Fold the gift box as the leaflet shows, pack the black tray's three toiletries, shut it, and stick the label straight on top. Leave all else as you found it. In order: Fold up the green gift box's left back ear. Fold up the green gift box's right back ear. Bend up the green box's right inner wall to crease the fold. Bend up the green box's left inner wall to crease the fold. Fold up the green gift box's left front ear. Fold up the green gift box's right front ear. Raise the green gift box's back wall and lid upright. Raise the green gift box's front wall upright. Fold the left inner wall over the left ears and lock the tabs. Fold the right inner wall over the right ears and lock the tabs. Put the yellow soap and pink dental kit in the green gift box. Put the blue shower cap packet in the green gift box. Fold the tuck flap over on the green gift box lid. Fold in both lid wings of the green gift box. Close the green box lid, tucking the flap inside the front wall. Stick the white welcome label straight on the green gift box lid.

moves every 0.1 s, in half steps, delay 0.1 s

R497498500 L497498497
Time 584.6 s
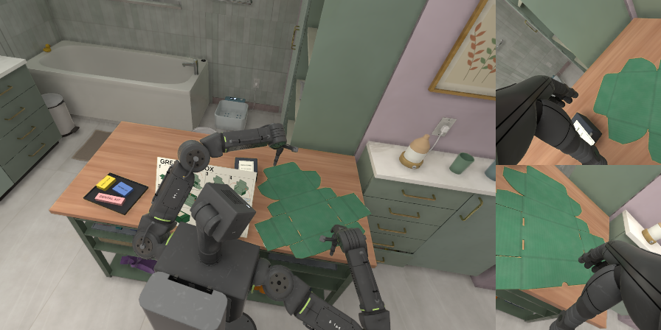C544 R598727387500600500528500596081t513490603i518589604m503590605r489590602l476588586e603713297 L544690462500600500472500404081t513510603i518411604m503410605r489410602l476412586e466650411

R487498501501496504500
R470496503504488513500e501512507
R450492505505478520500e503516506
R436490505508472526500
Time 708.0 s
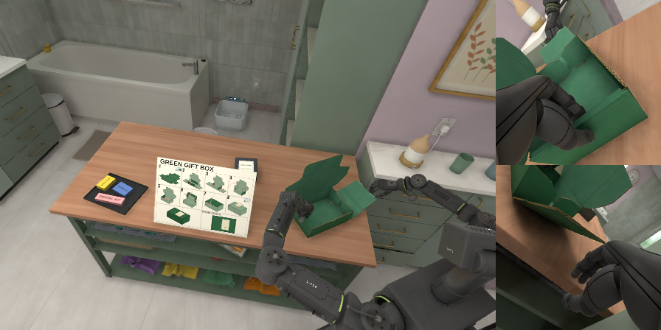C544 R681759476471595512407469521025t513521604i518558605m503558605r490559602l477561592e752716404 L582749429506600503413507451010t512480605i518457606m504456605r489457603l477456592e534703348

R499502496 Lt504465485i498516492m500506496r501505498
Lt504465483i498517490r501506497l501503499
Lt504466483i497520489m501507497l502503499
Lt503467484i497522489
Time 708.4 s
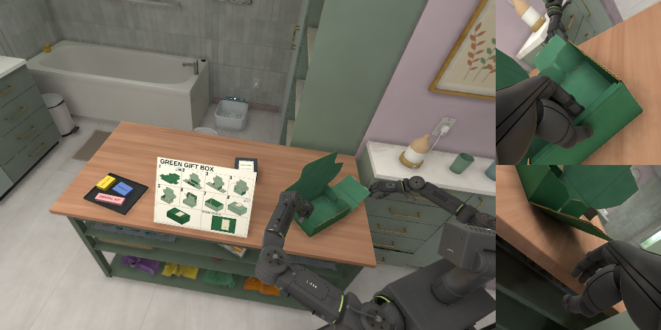C544 R681761476471595512407469521026t513520604i518559605m503559605r490559602l477561592e752717404 L582749429506600503413507451004t513474604i518458605m503457604r489458602l476459592e534703348

Li498522488m501507496
hold
hold
R497496497
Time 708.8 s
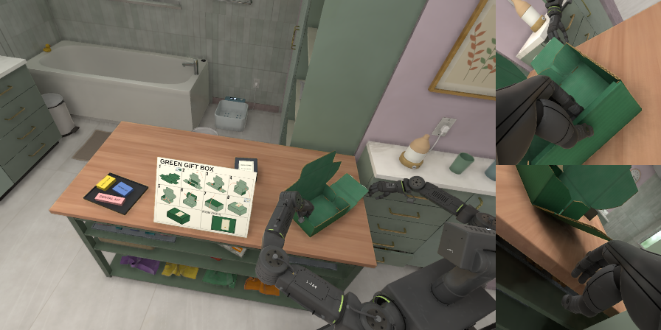C544 R681761476472595512407470521026t513520604i518559605m503559605r490559602l477561592e752717404 L582749429506600503413507451004t514474604i518458605m505458604r490459602l477460592e534703348

hold
hold
hold
L499500499500506500500
L499500499500512500500
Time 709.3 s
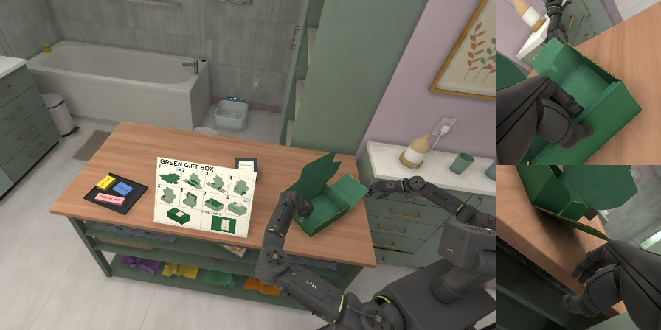C544 R681761476472595512407470521026t513520604i518559605m503559605r490559602l477561592e752717404 L582749429506600503413507451004t514474604i518458605m505458604r490459602l477460592e534703348

L499498499500516500500
L500498497500518500500t501467484m499506497r500502499
L500498497500518500500
L500500497500516500500
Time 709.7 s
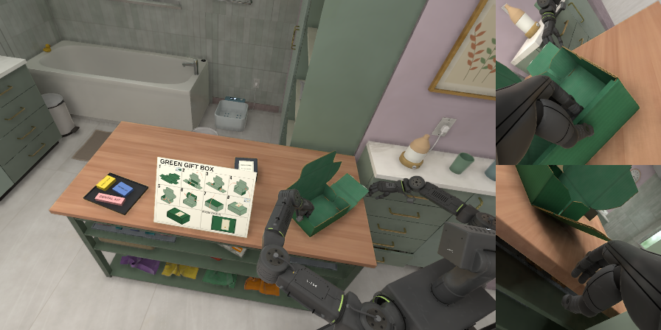C544 R681761476472595512407470521026t513520604i518559605m503559605r490559602l477561592e752717404 L582749429506600502409507459003t514474604i518457606m504458603r490460601l478461591e535704350

L500500497500512500500t500468484i498524487m501506497l499500500
hold
hold
hold
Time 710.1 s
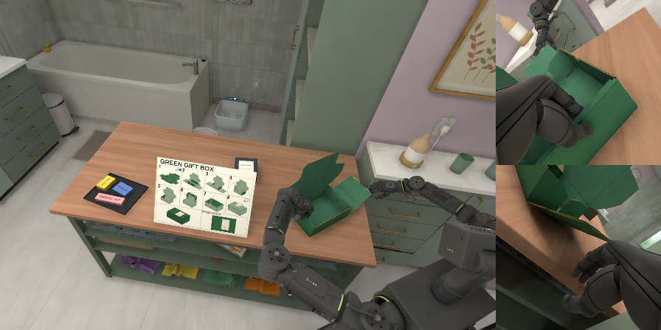C544 R681761476472595512407470521026t513520604i518559605m503559605r490559602l477561592e752717404 L582749429507600502406507466003t514474604i517457606m503458604r489460601l477461591e536705352

hold
hold
L497500497
Lt499468484r501501500
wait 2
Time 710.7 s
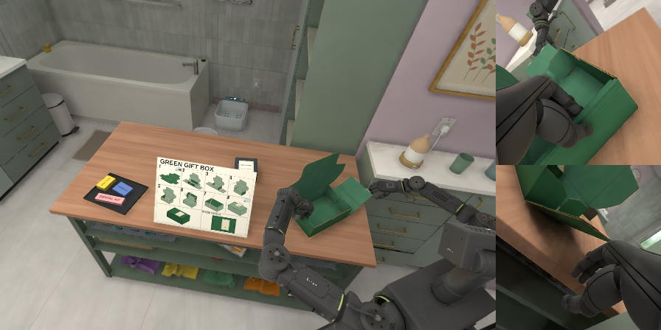C544 R681761476472595512407470521026t513520604i518559605m503559605r490559602l477561592e752717404 L581749429507600502406507466003t514474604i517457606m503458604r490460602l477461591e536705352

R484500501500494500500
R467498503500490500500e474506522
R449492504500484503500e462504533
R441480501503482506500 Lt498468484i498525486
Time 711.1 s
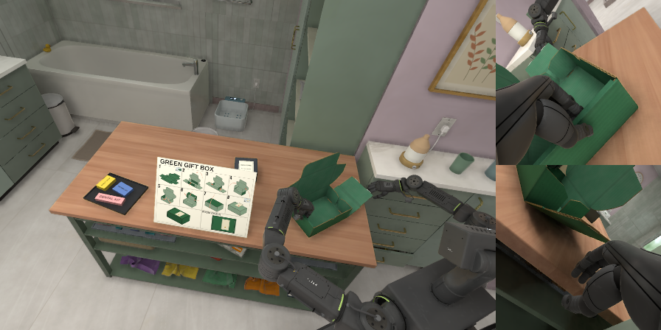C544 R677761476471595511406469517026t513520604i518559605m503559605r490559602l477561592e750718406 L581749429507600502406507466003t514474604i517457606m503458604r490460602l477461591e536705352

R439468497502482511500
R441456490502482514500t500497500i500503500m500503500r500503500l500503500
R435450484502480517500t500491500i500509500m500509500r500509500l500507500
R427450478501476516500t500487500i500513500m500513500r500512500l500512500
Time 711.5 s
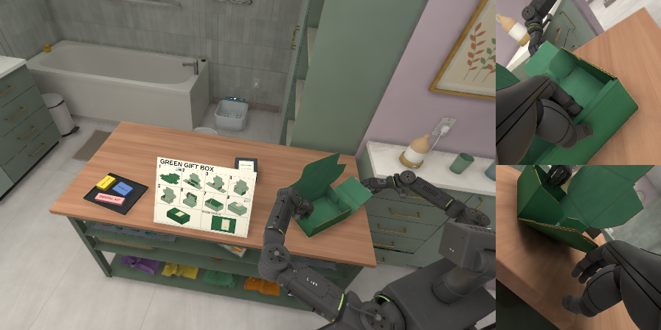C544 R666755476463593508407463506028t513519604i518560605m503560605r490561602l477562592e744718411 L581749429507600502406507466003t513474604i517457606m503458604r490460602l477461591e536704352

R423450473501474516500r500510500
R422452469499472517500
R419456469499472517500m500503500
R418462465498472518500l500501500e445506529
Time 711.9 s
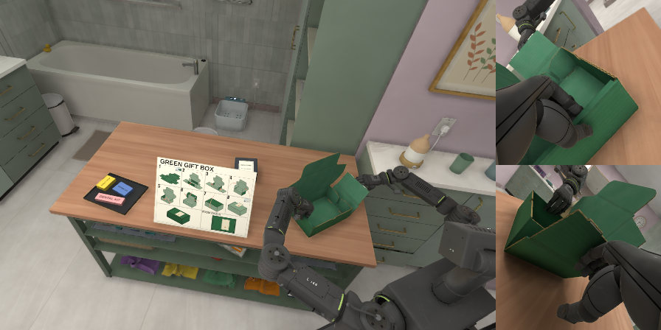C544 R652747471453588501412454490051t513507604i518572605m503571605r490572602l477573592e737720415 L581749429507600502406507466003t513474604i517457606m503458604r490460602l477461591e536704352

R422466452498470518500
R434472441501472518500 Lt497468484m501507496r500501500
R459480453501482513500
hold
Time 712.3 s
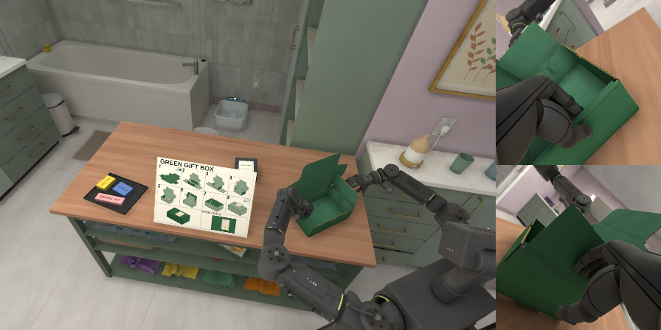C544 R638741462444583492421444476052t513507604i518571605m503573605r490572602l476574592e729721419 L581749429507600502406507466003t513474604i517457606m504458604r490459602l477460591e536704352

R496496493500498503500
Ri500503500m500499500
Ri500504500
R499500493i500505500
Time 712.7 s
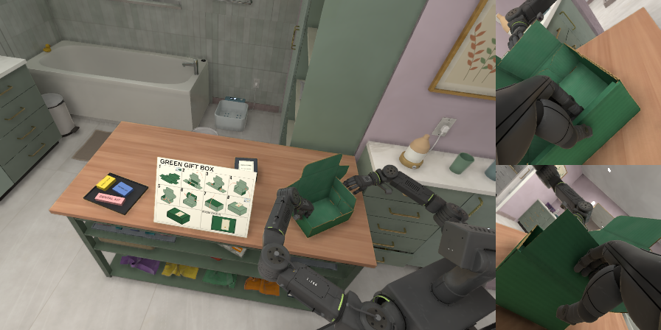C544 R637740461443582491422443474051t513507604i518569605m503572605r490572602l476574592e729722419 L581749429507600502406507466004t512474604i517458606m504458604r490459602l477460591e536704352

R490506474500504503500 Lr500502499l502501500
R482512454498506504500i500506500
R475522455498502507500
R470530468498494507500i501508501 Lt499466484i498522487m500505497l501502499
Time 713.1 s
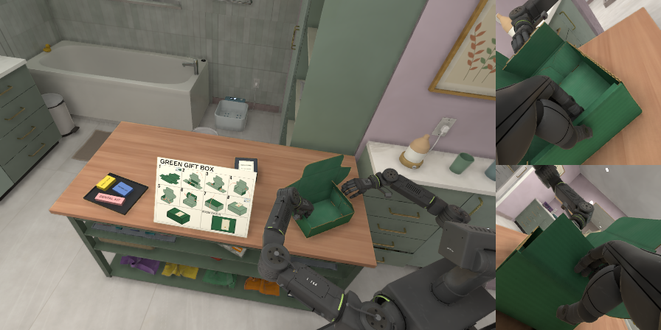C544 R635741456441581492423441476051t513507604i517569605m503572605r490572602l476574592e731723418 L581749429506600502406507466004t512475604i517459605m504459604r490459602l477460592e536704352

R469540482497490506500
R475542488499490501500i501505500
R483536494502494493500
R490526495505498485500i500497500m500501501
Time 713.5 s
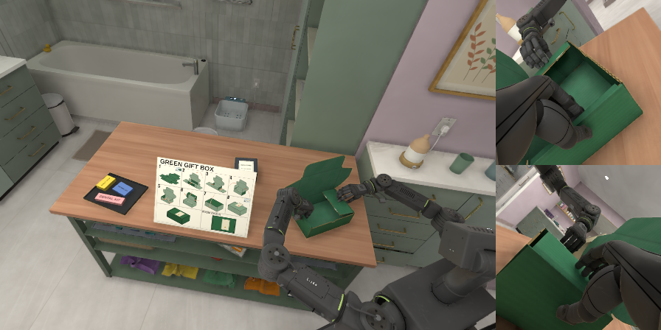C544 R630748453439579487426439473055t513507604i518576606m503572605r490572602l476574592e728728417 L581750429506600502406507466004t512475604i517459605m504459604r490459602l477460592e536704352

R496518496506500478500i500496500e491478511
R496514496508502476500t500503500i500498500r500497500l500497500e494472511
R496514496507502475500t500502500i500501500
R493514496504502475500t500509500i500498500m500498500
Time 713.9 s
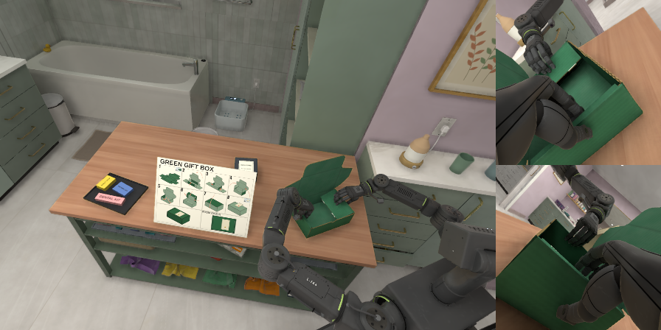C544 R629752452450586491419450471053t513508604i518574605m503573605r490571602l477572592e727725419 L581750429506600502406507466004t512475604i517459605m504459604r490459602l477460592e536704352

R493514496502502473500r500499500
R493516496504502472500t500507500i500496500m500496500l500498500
R494518497504500469500t500505500i500495500m500495500l500497500
R496518496504500466500t501505499l500496500
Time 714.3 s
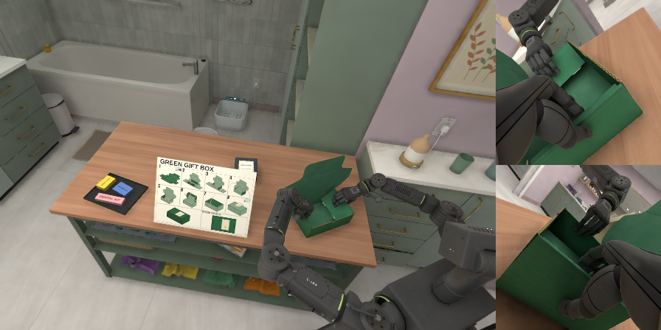C544 R629754452465593493411464471045t512514604i518572605m503572605r490570602l476570592e724721421 L581750429506600502406507466004t511475604i517459605m504459604r490459602l477460592e536704352

R496518498507500463500t501506499m500496500r500498500
R497516500508498465500t501506499i500497500m500496500l500497500
R496514501510496466500t501507500i500497500m500495500r500498500
R496510501510494466500t501507499i500496499m500495499r500497500l500498500e457466516
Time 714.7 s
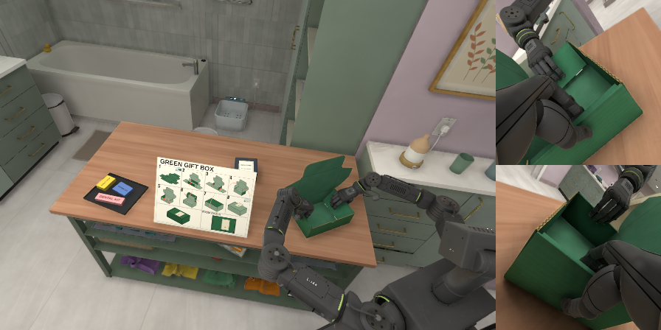C544 R629757452486599497406486469039t513517604i518568605m503569605r490569602l476566592e719716424 L581750429506600502406507466004t511475604i517459605m504459604r490459602l477460592e536704352

R496508504511494465500t501509498i500495499m500495499r500499500l500498500 Lt501466484i498521488m500505498r500501500
R496508504511494468500t500511498i500494500m500495500r500498500l501497500
R500504503509492478500t499511498i500495500m500496500r500498500
R504500502505492490500t499512498i500495500m500496500l500498500
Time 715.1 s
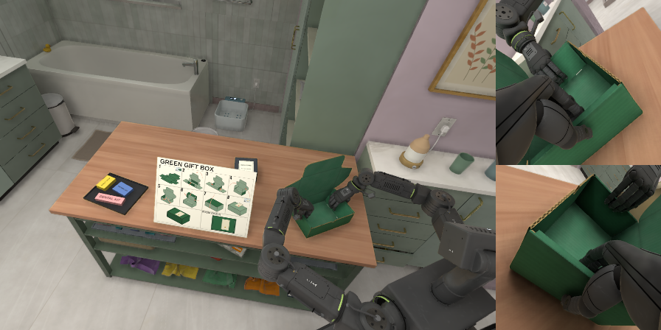C544 R629759453507600503407507465030t514520604i518563605m503564605r490567602l477563592e712711426 L581749429506600502406507466004t512475604i517459605m503459604r489459603l477460592e536705352

R507498502500490500500t499514497i500495499m500495499r500498500l500497500
R508496503496492507500t499513497i500493499m501494499r500498500l500497500
R508496503494494511500t499513496i500492499m501493499r500498500l500497500
R508498503494496514500t499514496i500490499m501493499r500497500l500498500
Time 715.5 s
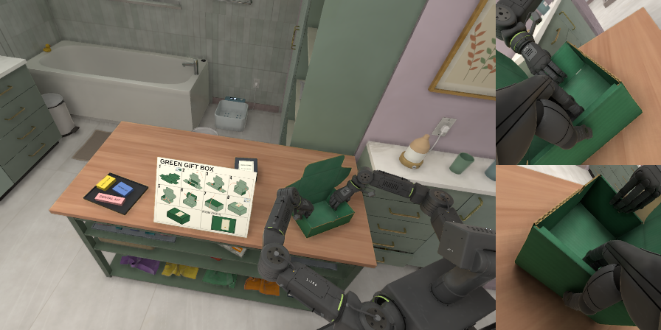C544 R630759454507600503409507460024t514525603i518562605m503562605r490564602l477560592e710710426 L581749429506600502406507466004t512475604i517459605m503459604r489459603l477460592e536705352

R510498502495498515500t499515495i500489498m500492498l500498500
R510498502495498515500t499516495i499489497m500492498r500497499l500498500
R507498502494500514500t499516494i499487496m500490497r500497499
R507500502494500511500t499517494i499486496l500498500 Lm501506496r500503499l501502499
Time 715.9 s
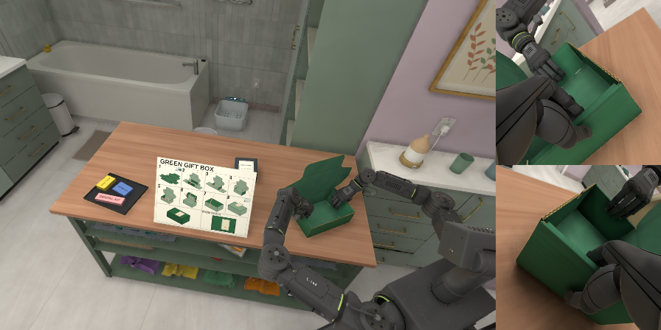C544 R631759454497600500409497459021t514528603i518561605m503561605r490562602l477558592e713713426 L581749429507600502406507466004t512475604i517458605m503459604r489459603l477460592e536705352

Rt500517494m501489497
R506500500t500518493i500486496r500498500l501498500
R503502500t500518493i500485496m500489497r500498500l501497500
R503504500t500519492i500485496r500498500
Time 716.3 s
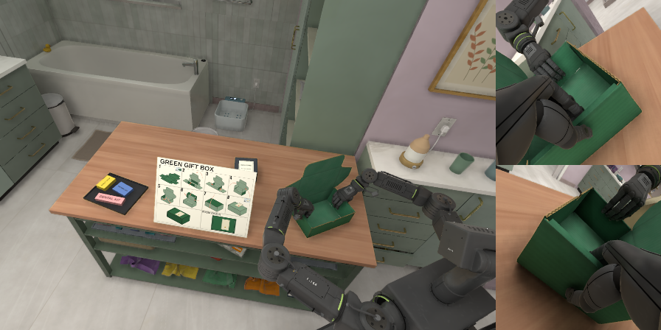C544 R631759455494600497409493459016t514530602i517558605m504559605r490560601l477557592e715714425 L581750429507600502406507466004t512475604i517458605m503459604r489459603l476460592e536705352

hold
Rt500520491i500485495m501490496r500497500l500497499
hold
Rt501521490i500485495m501490496r500497500l500497499
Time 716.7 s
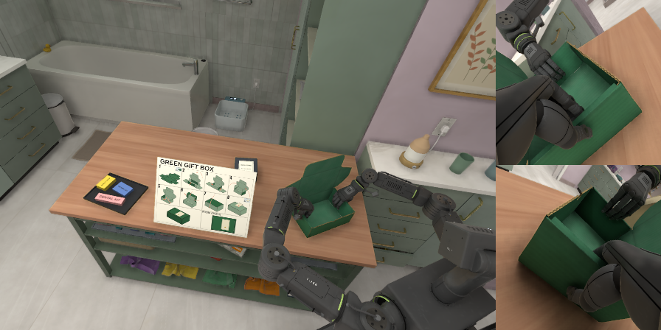C544 R632759455494600497409493459010t513533602i518555604m503555604r490557601l477555592e715715425 L581750429506600502406507466004t512475604i517459605m503459604r489459603l476460592e536705352

Rt501521490r500497500
Rt501520490i499488496m500493498r500497499l501498500
Rt501521489i499487495m500492498r500497499l501498500
R497502497t501520490i499487496
R497508497t501517492i499489496m500493498r500499500
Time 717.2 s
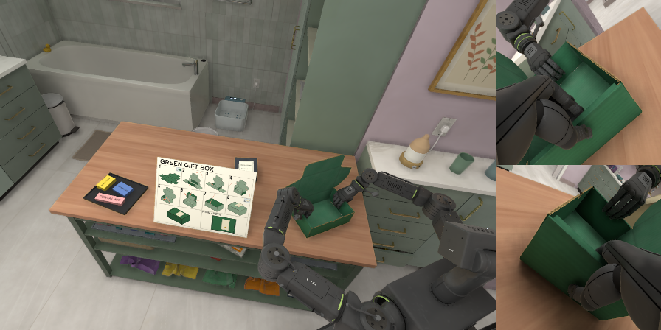C544 R632760455494600497409493459004t513535601i518552604m504552604r490554601l477553591e715715425 L581750429506600502406507466004t512475604i517459605m503459604r489459603l477460592e536705352

R499512496t500515494i499491497m500494498l500498500
R500516497t500514494i499492497m500495498
R499520499t500512495
R499524499t500512496i500493498m500496499
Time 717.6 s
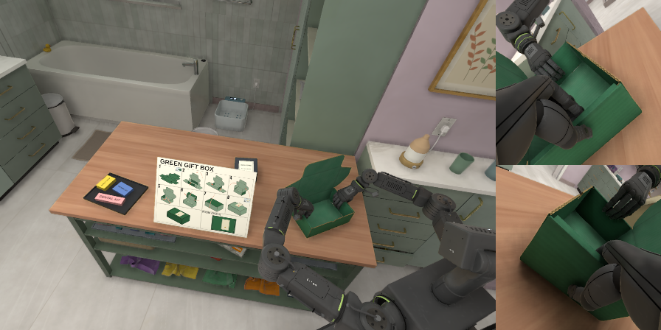C544 R632760455493600498409493459004t513535602i517551604m503551604r490553601l477553591e715715425 L581749429506600502406507466004t512475604i517459605m503459604r489459603l476460592e536705352

R500524497t500511496i500494498m500497499
R501524499i500495499l500498500
R501524499
R501526499t503514494l500499500
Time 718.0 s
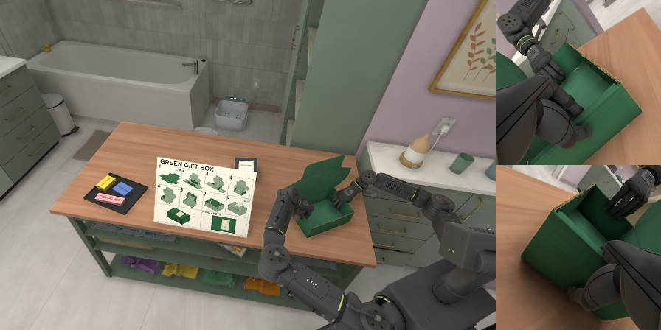C544 R632762455493600498409493459005t512533602i517550604m503551604r490553601l477552591e714716425 L581749429506600502406507466004t512475604i517459605m503459604r489459603l476460592e537705352

hold
Lm501505498r501503499l500502499
hold
hold
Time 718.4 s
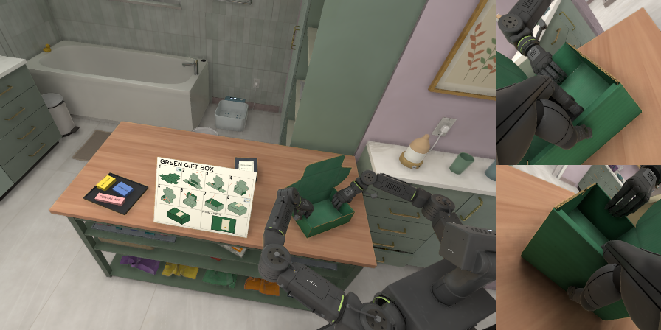C544 R631762455493600499409493459005t512533602i517550604m503551604r490553601l477552592e714716425 L581749429507600502406507466004t512475604i517459605m503458604r489459603l476460591e537705352

R501516499t501508497i500497499m500499500
R501510499t500501500i500499500m500499500
R501502499t500499500i500501500m500501500r500501500l500501500
R500496497t500499500i500502500m500502500r500502500l500502500
R502484496t500498500i500503500m500503500r500503500l500503500
R502470496499502501500t500498500i500503500m500503500r500504500l500504500e500484503
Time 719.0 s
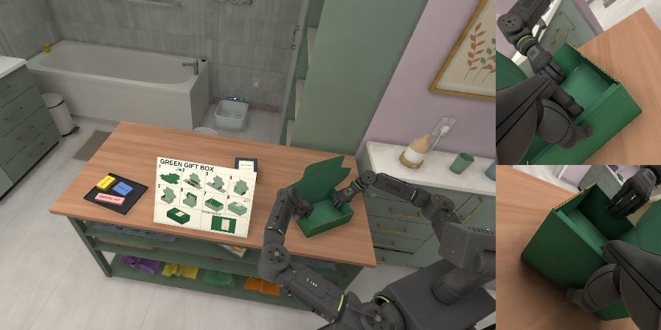C544 R631762455494600498409494459008t512531603i518552604m503552604r490553601l477552592e714716425 L581750429507600502406507466004t512475604i517459605m503459604r489460603l476460591e537705352

R500448494t500489501i500509501m500508501r500509501l500510500e504472502
R500430494500504503500t500487501i500509501m500508501l500510500e507464502
R500420494500504503500m500507501l500508500
R504418496497506503500l500504500
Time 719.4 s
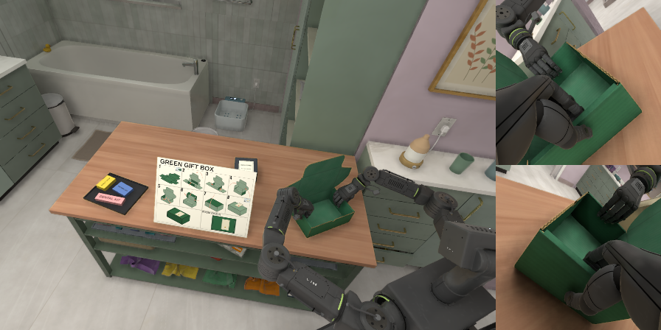C544 R631754454493600498409493460024t512523604i518559605m503559605r490561602l477561592e716712425 L581749429506600502406507466004t512475604i517459605m503459604r489460603l476460591e536704352

R521438502499510501500t501497500m500502500
R537462507499512501500i500501500
R532482505500510500500
hold
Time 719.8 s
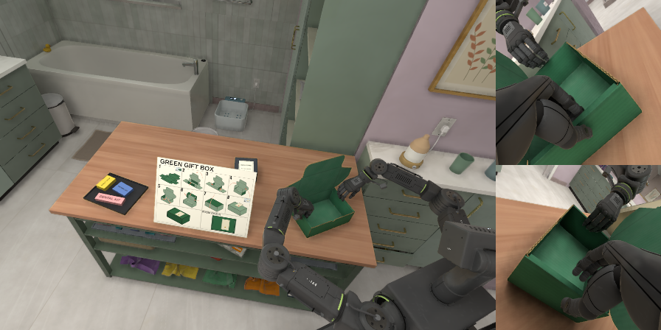C544 R634742455492600497407491465033t513516604i518562605m503563605r490563602l477565592e719707424 L581749429507600502406507466004t512475604i517459605m503459604r489459603l476460591e536704352

hold
R500500500
Lt501467485i497522487m501505497r501504498
hold
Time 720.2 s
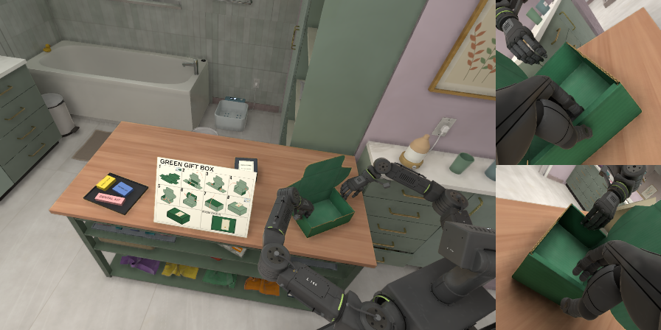C544 R637741455492600497406491468034t513516604i518563605m503563605r490563602l477565592e721707424 L581749429507600502406507466004t512475604i517458605m503458604r489459603l476460591e536704352

hold
hold
R500504497 Lt499482495i498511495m500502499r500502499l500501500
R501510499 Lt500499500i499500500m499500500r500500501l499500500
R503516500 Lt500501500i501499500m500499500r500499500l500499500
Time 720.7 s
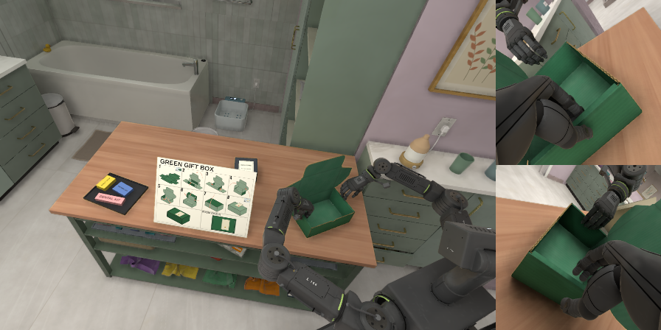C544 R637742456492600497406491468034t513516604i518563605m503563605r490563602l477565592e721707424 L581749429506600502406507466005t512476605i516458605m503458604r489460603l476460592e536704352

R504518502 L499498499501498499500t500501500i502498500m500498500r500498500l500498500
R506518500 L497482497501494499500t500501500i501498500m500498500r500497499l499497500
R506518500 L495462494501486499500t500502499i500498500m500497500r500496500l500497500
R506524500t500499501m500500501 L493442493501480499500t500506499i501485500m500489500r501488499l500487500
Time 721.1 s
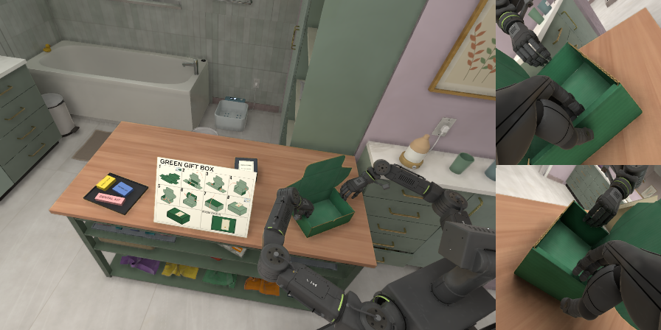C544 R637744456491600497406491468035t513516604i518563605m503563605r490563602l477565592e722708424 L581748429507600502407507464010t512478605i518455606m503455605r488456603l476457592e536704351

R507530502 L493436493500478497500t500510499i500481498m500482500r501478498l500482500
Ri500499501 L495454494500484497500t501508500i500481498m501482500r501484498l500481500
L497478500t501503500i500491499m501489500r501490499
Rm501498502 Li500498501m501497501r500497500l501493500
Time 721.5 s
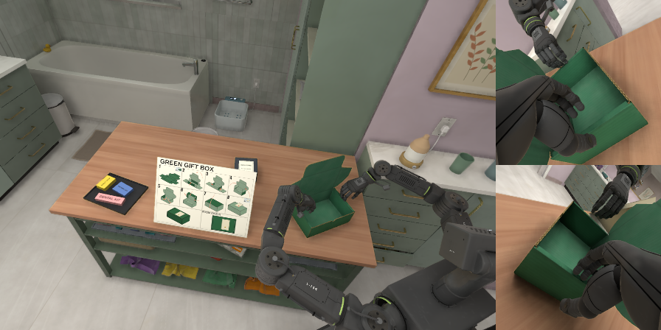C544 R637744456489599498406489468037t513515605i517565605m503565604r490563602l477565592e722709424 L580738427508600504412509454037t512486604i518436604m503438605r489438602l476439592e534700347

Li500502501l501497500
Ri500497501
Rm501497502 Lt500499500
hold
Ri500496500m501496502 L503500503
L505500506
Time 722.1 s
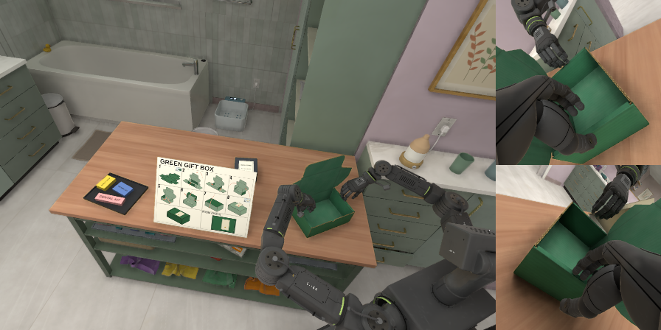C544 R637744456488599497406488468037t513515605i518565606m503565605r490563602l477565592e722709423 L580738428508600504412509453035t513485604i518437605m504437606r489436602l477435592e534700347

hold
Rm500496502
hold
hold
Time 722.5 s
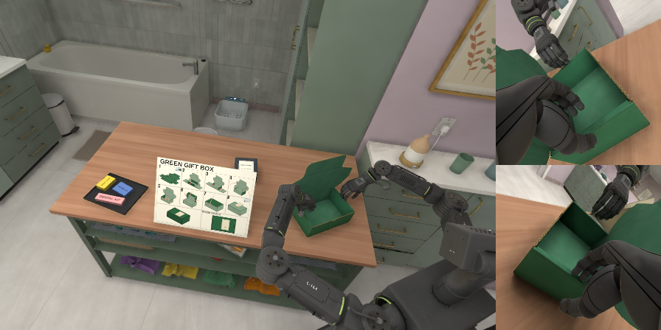C544 R637744456488599498406488468035t513515605i518563606m503563605r490563602l477565592e722709423 L580738428508600504412509453035t513485604i518437605m504437606r489436602l477434592e534700348

hold
Ri500499500
Rm501500503
Ri500501500m501501503
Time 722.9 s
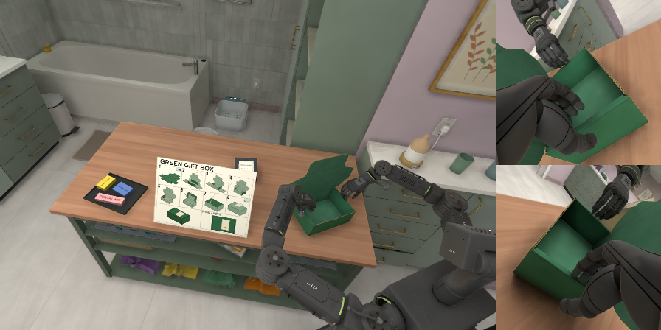C544 R638744456489599498406488468032t513515605i518560605m503560605r490563602l477565592e722709423 L580738428508600504412509453035t513485604i518437605m504437606r489436602l477434592e534700348

Ri500503500m501503503
hold
Ri500505501m501505504
Ri500505501m500506504
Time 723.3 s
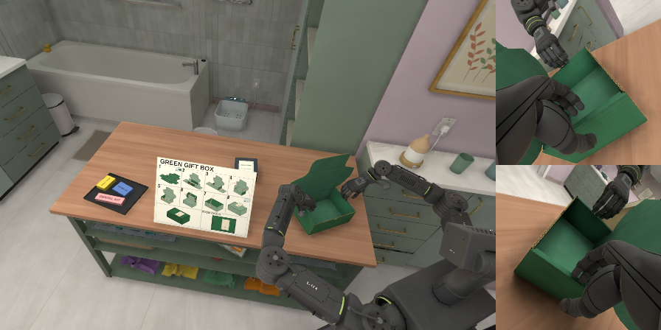C544 R638744456489599498406489468032t513515605i518560604m504560604r490563602l477565592e722709423 L580738428508600504412509453035t513485604i518437605m504437606r489436602l477434592e534700348

Ri500505501
Ri500505501m500506504
Ri500504501
hold
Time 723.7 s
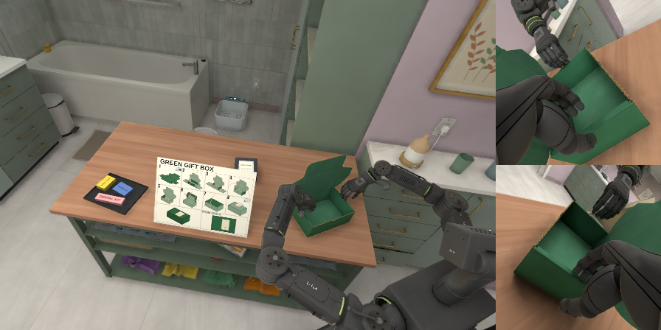C544 R638744456489599498406489468037t513515605i518565605m503565605r490563602l477565592e722709423 L580738428508600504412509453035t513485604i518437605m504437606r489436602l477434592e534700348

hold
R501520499
R499512499i499500500m500500504 L500498500
R496504496i500499500 L500482494e499484496
R495492494i500498500 L496466479t500503500i500497500m500497499r500497500l500497500
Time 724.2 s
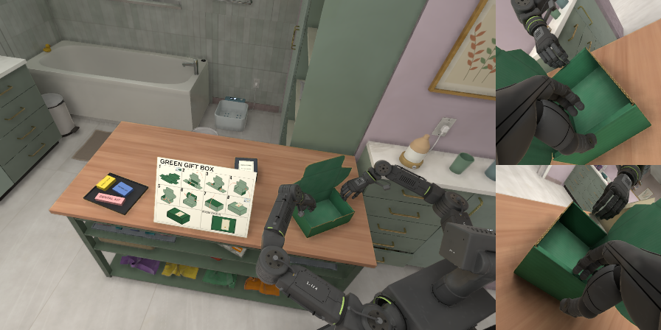C544 R637744456489599498406489468038t513515605i518566606m504565605r490563602l477565592e722709423 L580738428508600504412509453035t513485604i518437605m504437606r489436602l477434592e534700348

R500466489i500498500m500501503e499476501 L481460444500494500500t500509500i500491500m500491499r500492500l500492500
R506440480500504497500t500498500i500500499m500504502r500502500l500502500 L465464410501488499500t500513501i500487500m500487500r500487500l500490500
R514436468501516499500t500494500i500505500m500505498r500506500l500505500 L453468385503484497500
R521454455500530500500i500505500m500504497 L449468378502482496500
